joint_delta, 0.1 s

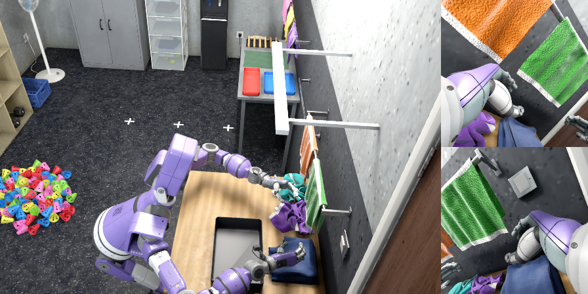R joints 110 56 -75 98 46 -11 102, 681 -123 1008, 34 89 -32, 93 -26 28, 46, tips 15 17 124, 21 77 125, 4 77 125, -13 78 121. L joints 95 58 -63 97 -5 -3 152, 674 156 987, 38 -91 -16, -91 -33 -26, 46, tips 15 -17 124, 21 -77 125, 4 -78 125, -12 -78 122. Torso joints 289. Base. Camera 443 -1117 2391, -6 75 -66, 99 10 2

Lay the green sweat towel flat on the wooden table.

R522483458450568574512501t500499500i500500500m500500500r500500500 L442454583433517576515499t500500500i500500500m500500500r500500500
